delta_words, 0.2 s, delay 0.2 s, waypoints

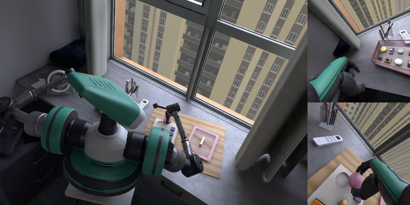R 238 1174 1152, 0 100 0, 18 0 98, 45, tips 15 15 124, 24 75 126, 6 75 125, -10 42 56, -22 42 51. L -285 1016 1146, 1 100 0, -1 0 -100, 23, tips 15 -21 124, 15 -73 126, 7 -44 74, -10 -40 66, -22 -39 60. Base. Camera 2046, 8 67 74, 99 -13 0

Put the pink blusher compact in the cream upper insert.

R left 34 down 22 ccw 1 close 14t501509499i499495499m500496499r500500500l500500500 L up 1 tipaway 0 open 1t500500500i500500500m500500500r500500499l501500500 B500500500
